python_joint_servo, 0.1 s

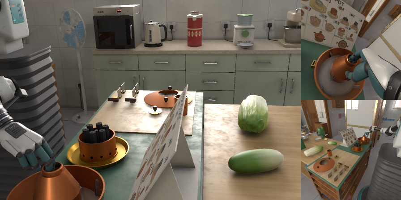R joints 21 52 57 63 -46 -10, 487 -653 142, 18 10 -98, 93 -33 14, 28, tips 15 26 124, 24 69 125, 6 68 125, -10 40 66, -21 39 59. Torso joints 444. Base. Camera 891 -1245 567, -18 92 -36, 98 17 -4
arm.servo_j([0.364, 0.915, 1.003, 1.100, -0.798, -0.169])
arm.gripper.move(0.028)
arm.move_thumb(0.015, 0.026, 0.124)
arm.move_index(0.024, 0.069, 0.125)
arm.move_middle(0.006, 0.068, 0.125)
arm.move_ring(-0.010, 0.040, 0.066)
arm.move_little(-0.021, 0.039, 0.059)
torso.move(0.444)
base.move(0.000, 0.000, 0.000)

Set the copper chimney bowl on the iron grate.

arm.servo_j([0.354, 0.901, 0.982, 1.110, -0.774, -0.193])
arm.move_thumb(0.015, 0.025, 0.124)
arm.move_index(0.023, 0.069, 0.125)
